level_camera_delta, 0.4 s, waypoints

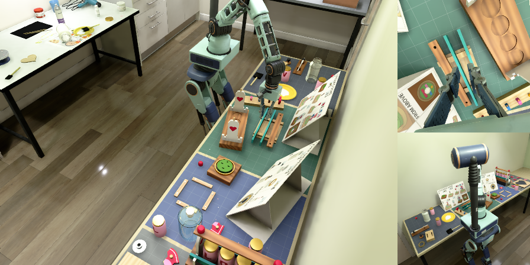R 351 993 1153, -1 100 0, -84 -1 55, 21. Base. Camera 1141, 1 70 72, 100 -1 0

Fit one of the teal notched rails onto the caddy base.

R549558552500486500500 B500500500
